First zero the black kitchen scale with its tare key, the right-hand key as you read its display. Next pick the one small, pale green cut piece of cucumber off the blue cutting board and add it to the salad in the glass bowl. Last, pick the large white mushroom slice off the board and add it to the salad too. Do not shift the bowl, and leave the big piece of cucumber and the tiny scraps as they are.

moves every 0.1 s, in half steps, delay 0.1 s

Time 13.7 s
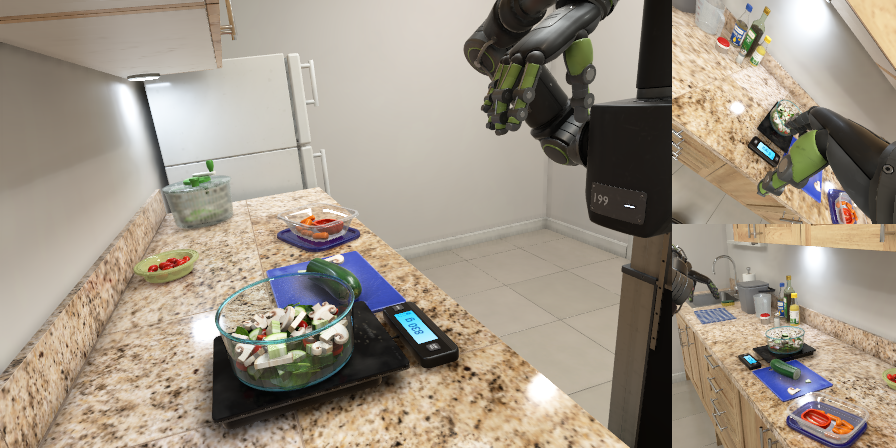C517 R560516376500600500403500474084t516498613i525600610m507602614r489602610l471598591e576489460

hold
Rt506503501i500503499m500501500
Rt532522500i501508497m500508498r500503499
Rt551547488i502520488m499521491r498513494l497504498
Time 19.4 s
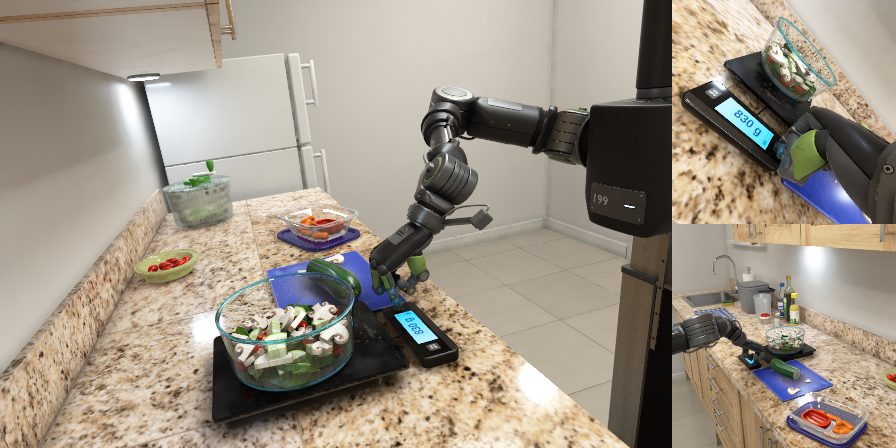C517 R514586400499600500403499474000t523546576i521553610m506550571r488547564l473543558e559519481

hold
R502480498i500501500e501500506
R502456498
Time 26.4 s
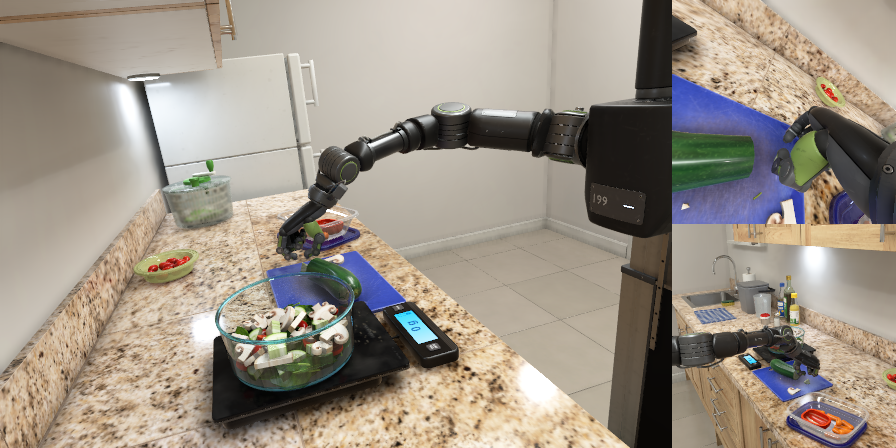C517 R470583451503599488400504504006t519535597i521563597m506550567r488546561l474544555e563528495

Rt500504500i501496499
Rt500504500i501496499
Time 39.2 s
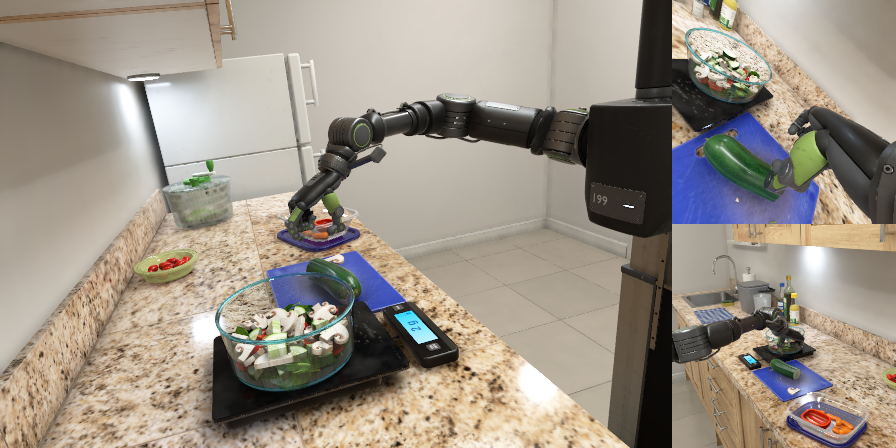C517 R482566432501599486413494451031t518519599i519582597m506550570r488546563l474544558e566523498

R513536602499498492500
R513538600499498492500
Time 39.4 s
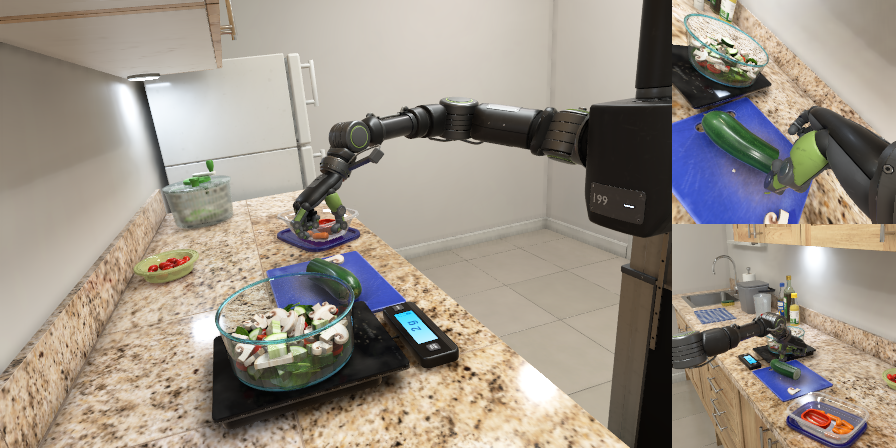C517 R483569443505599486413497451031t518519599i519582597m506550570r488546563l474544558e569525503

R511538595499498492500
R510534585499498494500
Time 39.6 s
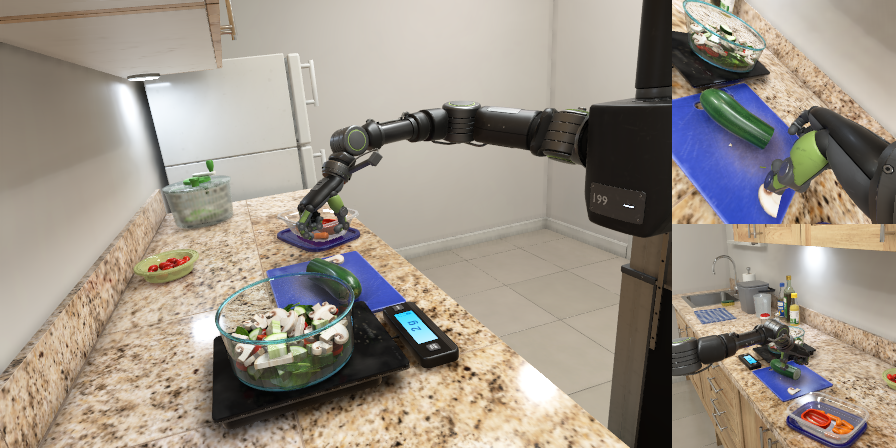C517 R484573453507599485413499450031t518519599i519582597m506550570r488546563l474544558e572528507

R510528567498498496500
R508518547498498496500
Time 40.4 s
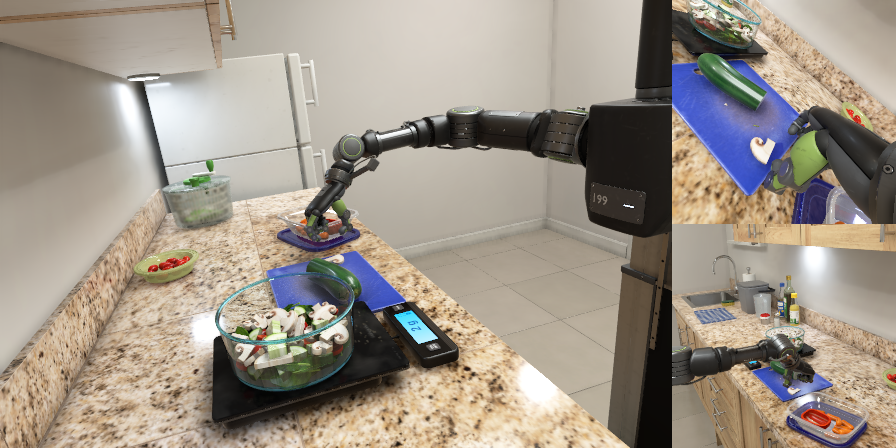C517 R486580469512598484414502449031t518519599i519582597m506550570r488546563l474544558e576531511

hold
R500498496
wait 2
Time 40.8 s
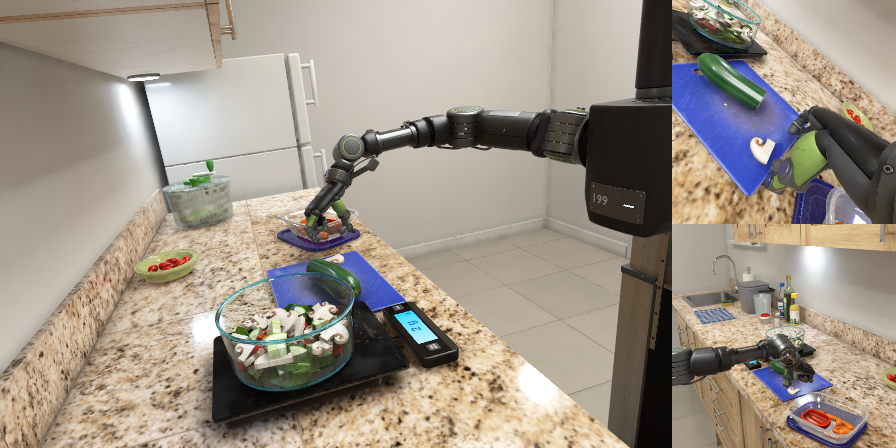C517 R486580469512598484414502449031t518519599i519582597m506550570r488546563l474544558e576531510

hold
R505516488
R506532480
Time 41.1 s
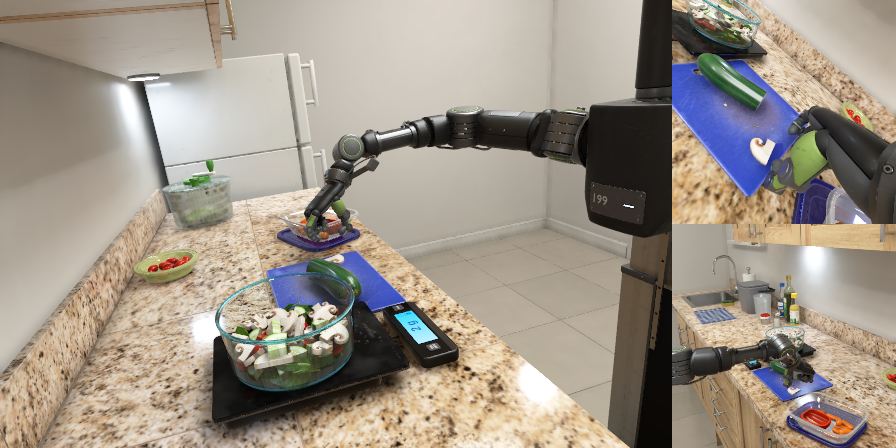C517 R486580468512598484414502449031t518519599i519582597m506550570r488546563l474544558e576531510

R506542476
R504538482502502500500e494512497
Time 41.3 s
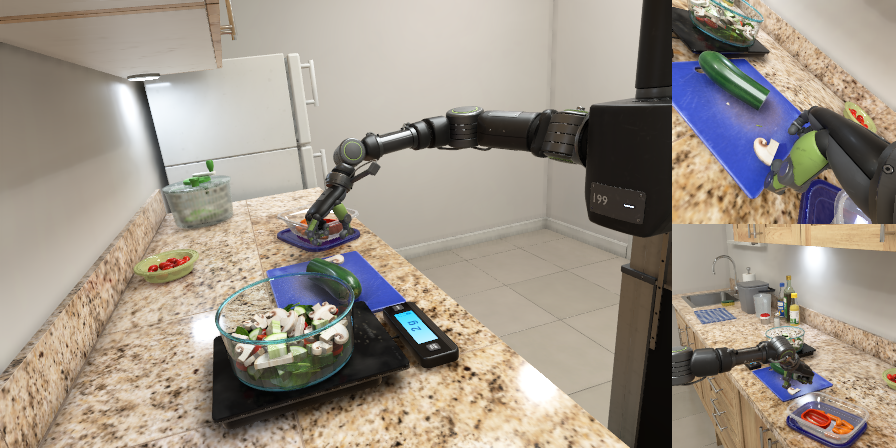C517 R486583467512598484414502449031t518519599i519582597m506550570r488546563l474544558e575531510

R503532486e498516500
R503526492e500512500
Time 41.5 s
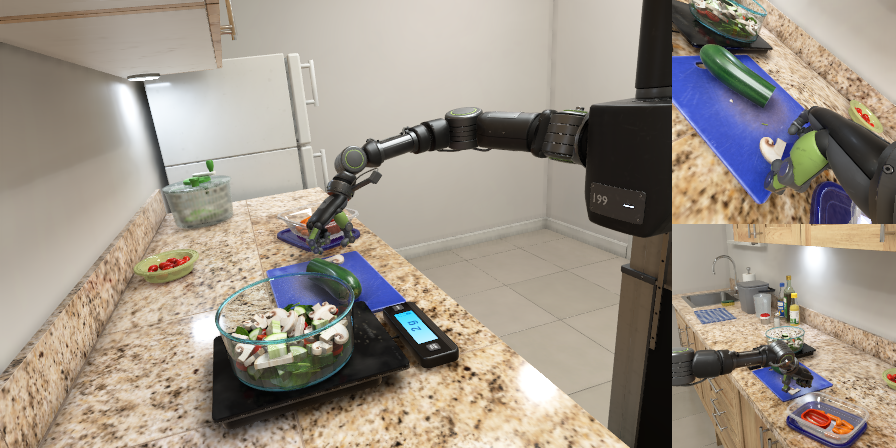C517 R486587465512598484414502449031t518519599i519582597m506550570r488546563l474544558e575532510

R502520496e500506500
R502518498e498500498
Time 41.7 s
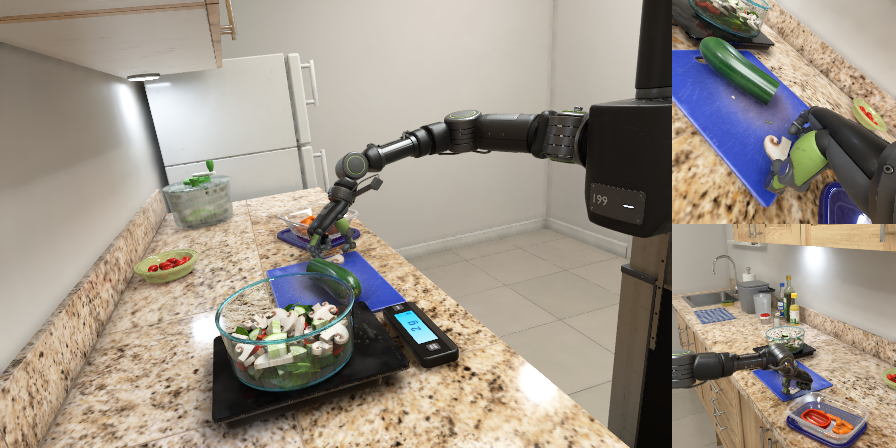C517 R486590464512598484414502449031t518519599i519582597m506550570r488546563l474544558e575534510

R502510498e500502500
hold
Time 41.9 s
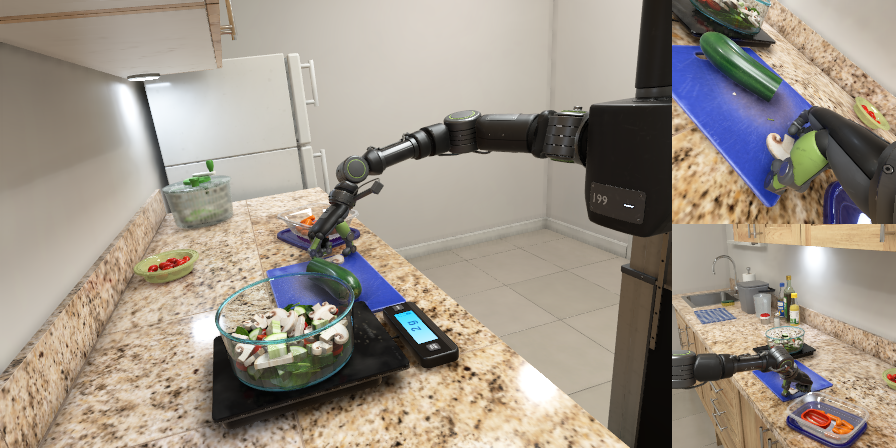C517 R486592464512598484414502449031t518519598i519582597m506550570r488546563l474544558e574534510

hold
Rt500499500
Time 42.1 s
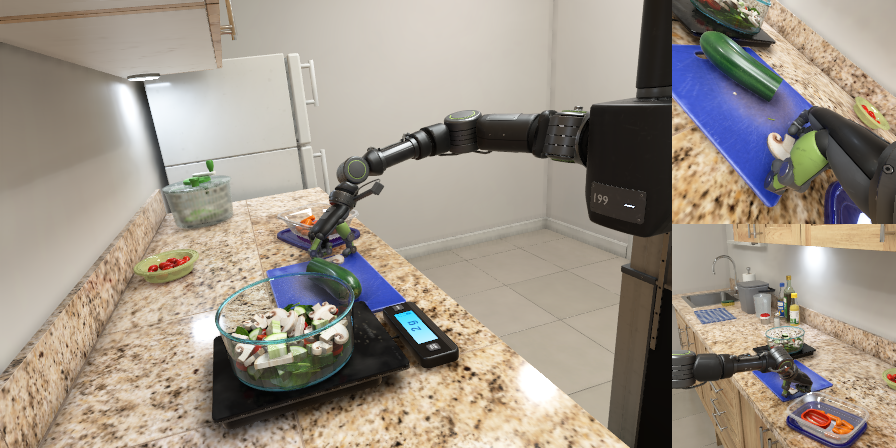C517 R487592464511598484414502449031t518519598i519582597m506550570r488546563l474544558e574534510

hold
Rt500503499i500497500
Rt500505499i500495500
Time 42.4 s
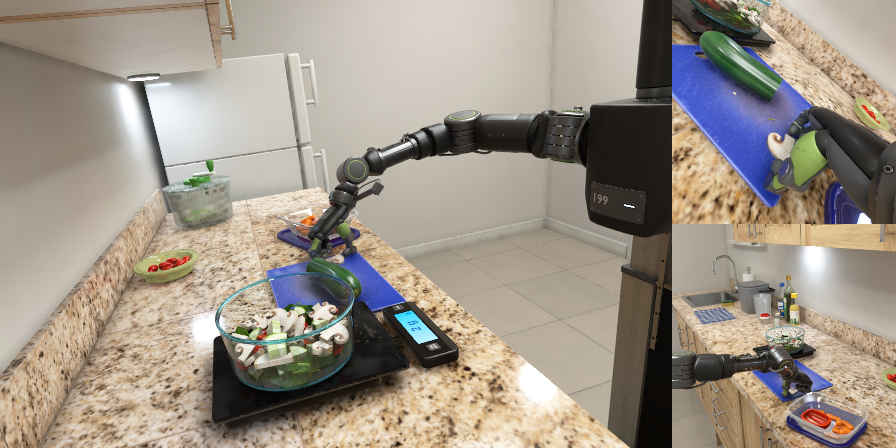C517 R487592464511598484414502449031t518519598i519582597m506550570r488546563l474544558e574534510

hold
Rt500504500i500495501
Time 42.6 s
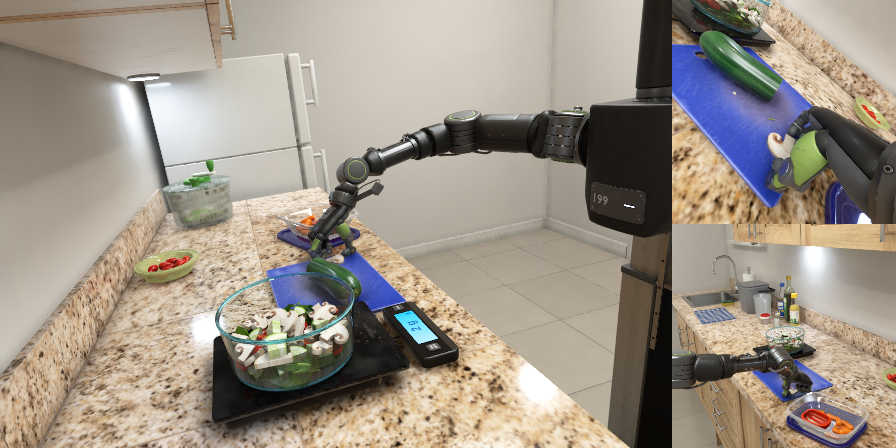C517 R486592464511598484414502449027t518521597i519579597m506550570r488546563l474544558e574534510

Rt500499500i500500501
Rt500501500i500498500m500500499r500500499l500500499
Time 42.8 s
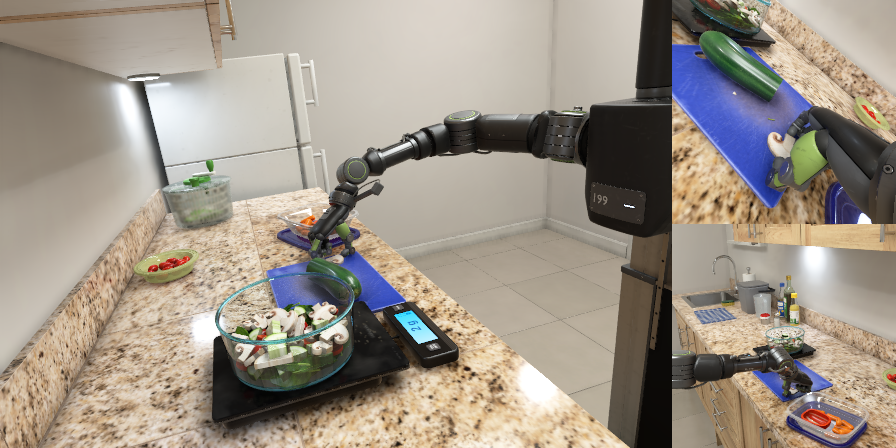C517 R486592464511598484414502449026t518522597i519578597m506550570r488546563l474544558e574534510

Rm500500497r500500498l500500498
R504496500t500502500
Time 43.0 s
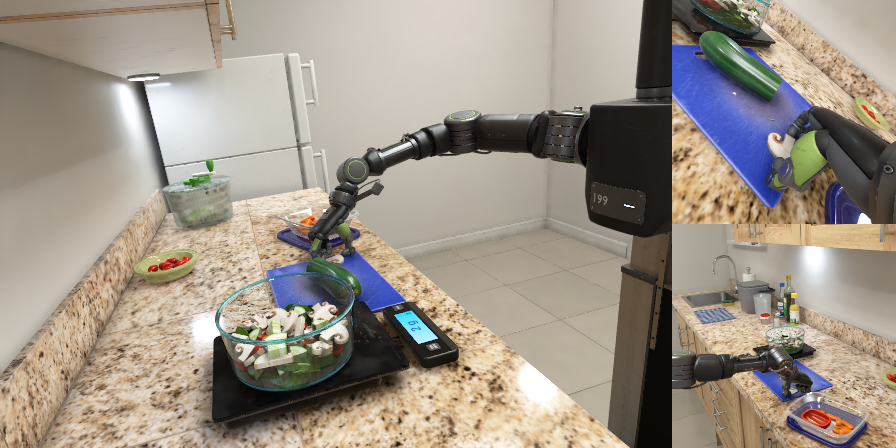C517 R486592464511598484414501449026t518522597i519578597m506550570r488546563l474544558e574534510

R504488500t500503500i500498500m500500497r500500498l500500498
R502476500t500503499r500500498l500500498
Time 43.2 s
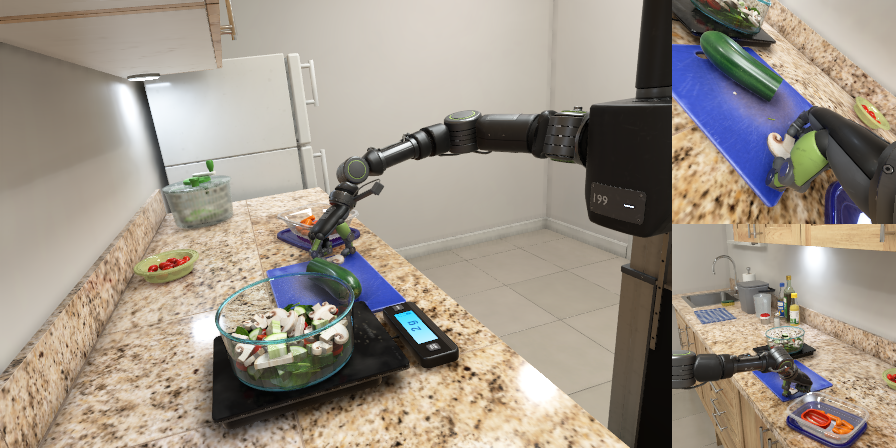C517 R487592464512598484414502449026t518522598i519578597m506550568r488546561l474544556e574534510

R502466498i500497500
R502460498
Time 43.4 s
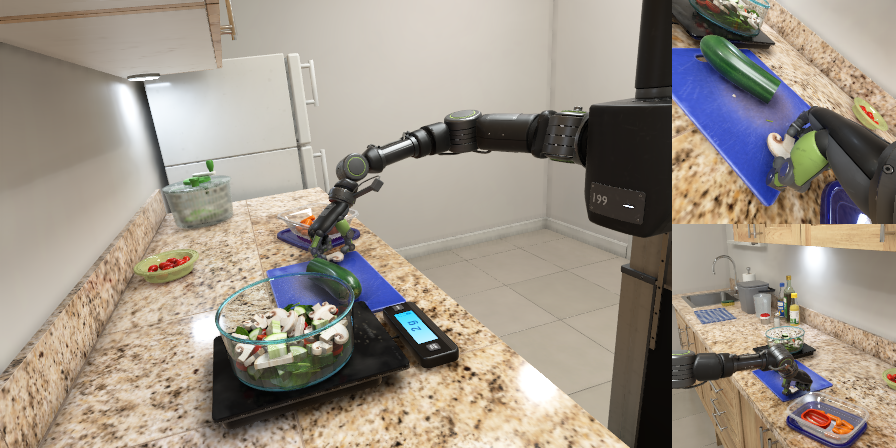C517 R487589464512598484414502449025t518523597i519577597m506550567r488546560l474544555e575534510

R502460498m500500499
R500472498
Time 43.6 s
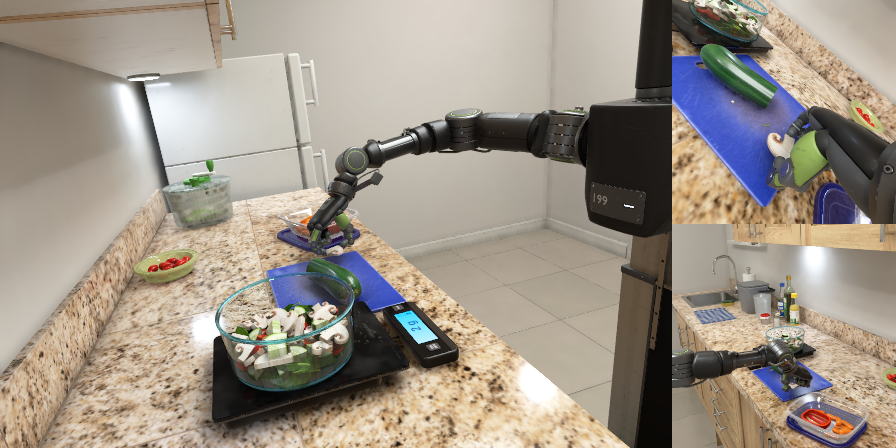C517 R487585464511598484414502449025t518523597i519577598m506550566r488546560l474544555e575533510

hold
hold
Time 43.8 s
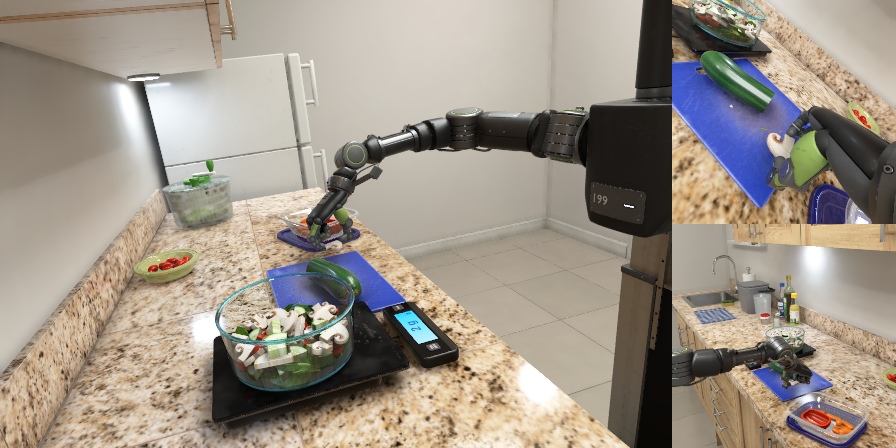C517 R487583464512598484414502449025t518523597i519577598m506550566r488546560l474544555e575532510

hold
R500484476
R497470449500502502500
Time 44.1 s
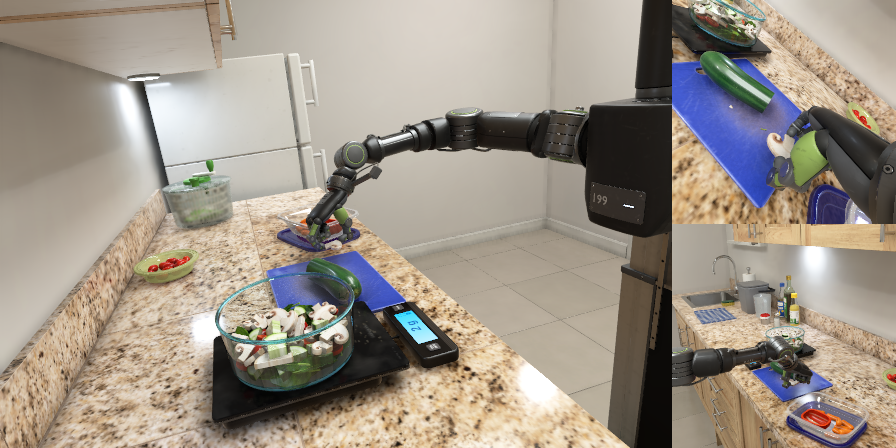C517 R486583464512598484414502449024t518523597i519577598m506550566r488546560l474544555e575532510

R493454421500504504500
R490446407500504504500
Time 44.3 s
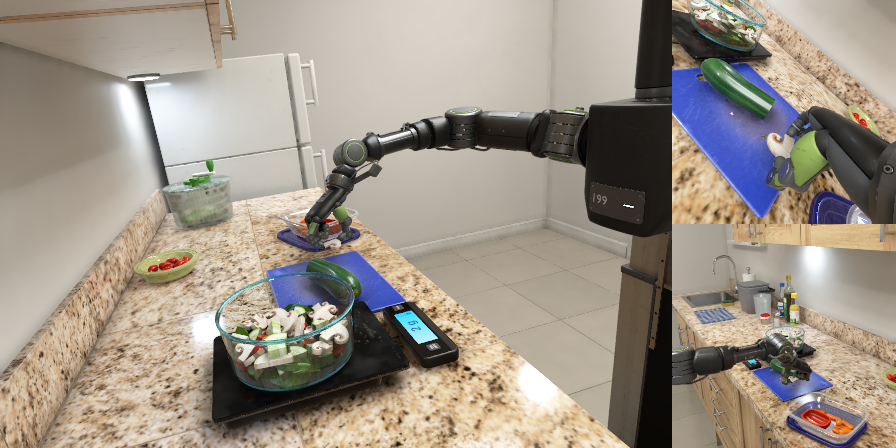C517 R486580460511598484414502450024t518523597i519577598m506550566r488546560l474544555e574531509

R489444399500504504500
R488446394499506506500
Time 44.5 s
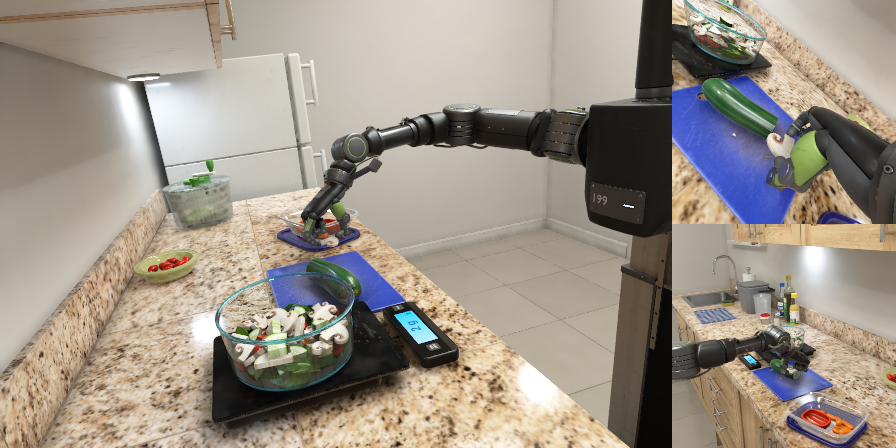C517 R485575451510598484413501451024t518523597i519577598m506550566r488546560l474544555e571528506

R486452390499506506500e465476449
R488458388499506506500
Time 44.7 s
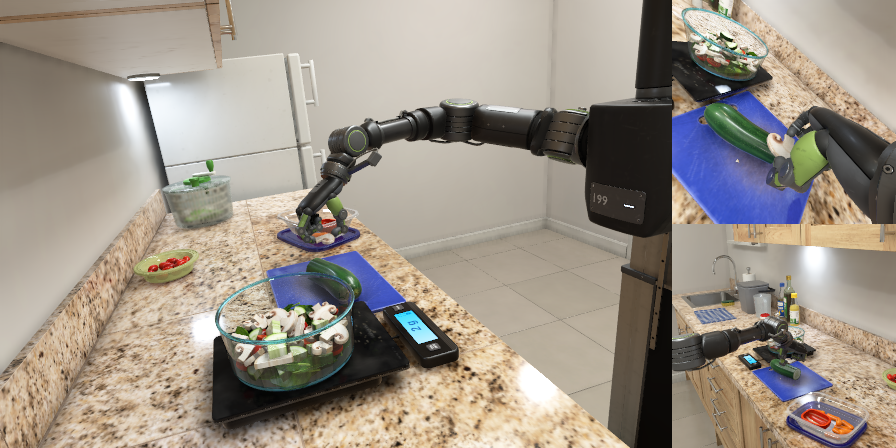C517 R484570441508598484412499453024t518523597i520577598m506550566r488546560l474544555e568525502

R488466388500504504500
R486468386499504506500
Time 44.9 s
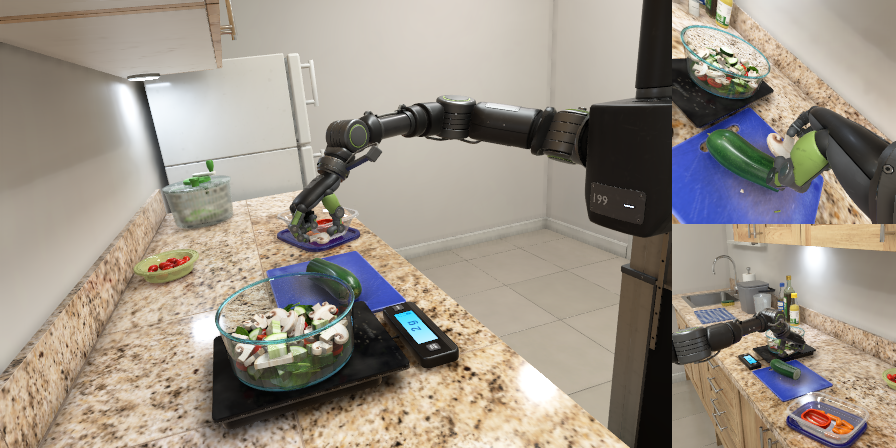C517 R482566430506598484411498454024t518523597i520577598m506550566r488546560l474544555e564523496

R486472384499506506500
R488474384499506506500
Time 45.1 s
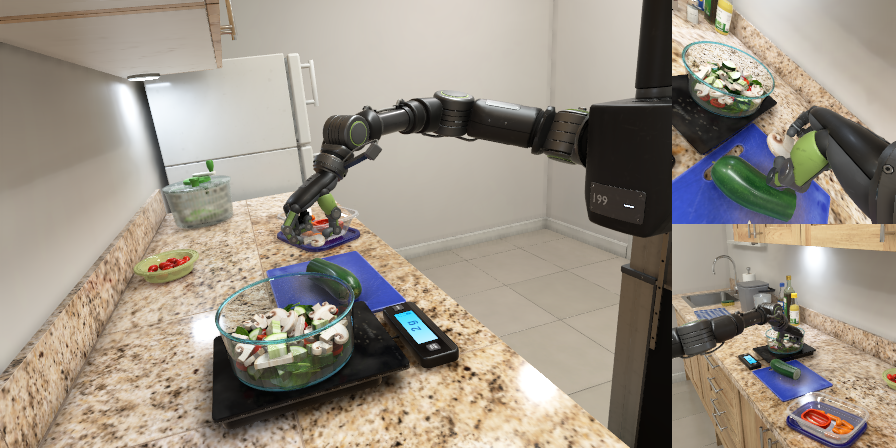C517 R481563418505599483411497455024t518523597i520577598m506550566r488546560l474544555e561520488

R488478384499506506500e477492405
R488484384499506506500e481502400
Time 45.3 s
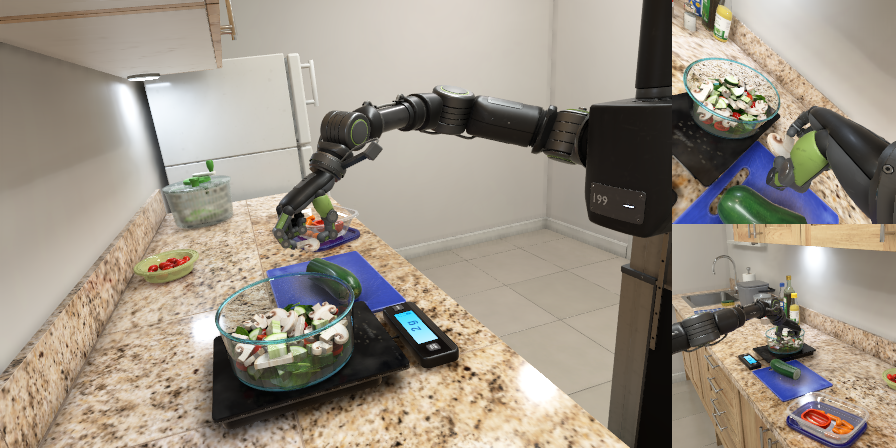C517 R479561407502599483410495458024t518523597i520577598m506550566r488546560l474544555e558517479

R488502388499506506500
R489520397499504506500
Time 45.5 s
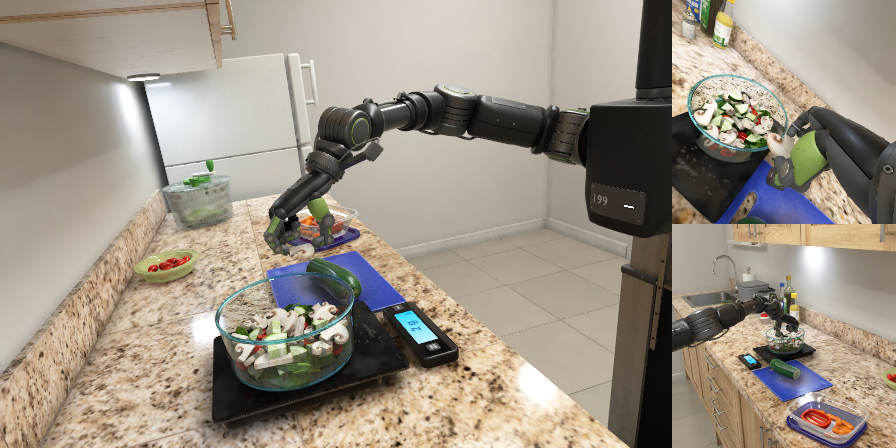C517 R478559395501599483409494459024t518523597i520577598m506550566r488546560l474544555e556517469

R490540411499504506500
R493548427500504504500
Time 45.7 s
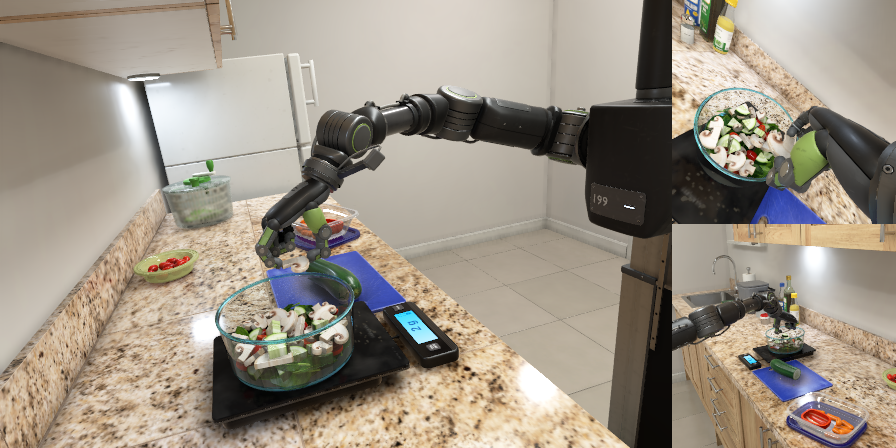C517 R477561384499599483408492461024t518523597i520577598m506550566r488546560l474544555e556519458

R495546449500504504500
R497536470t501502500
